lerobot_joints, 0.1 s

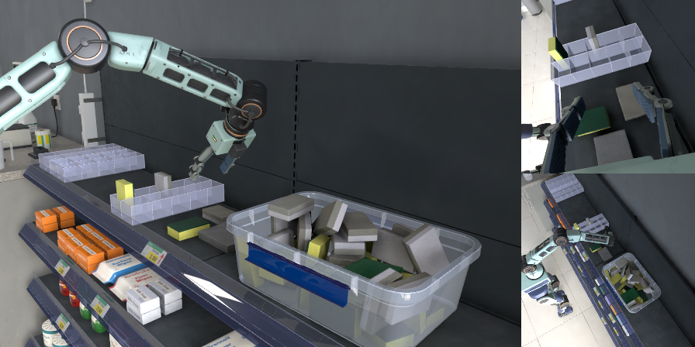R joints 10 49 -14 67 52 85 57, 641 -1 163, 7 69 -73, 100 -5 4, 85. Torso joints 438. Camera -30 -952 480, 64 72 -27, 75 -67 1
{"j1.pos": 10.3, "j2.pos": 48.6, "j3.pos": -14.2, "j4.pos": 66.5, "j5.pos": 52.4, "j6.pos": 85.0, "j7.pos": 57.0, "grip.pos": 61, "t1.pos": 437.8}

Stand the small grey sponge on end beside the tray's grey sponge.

{"j1.pos": 13.2, "j2.pos": 57.8, "j3.pos": -13.2, "j4.pos": 57.0, "j5.pos": 54.5, "j6.pos": 85.6, "j7.pos": 59.2, "grip.pos": 61, "t1.pos": 437.8}
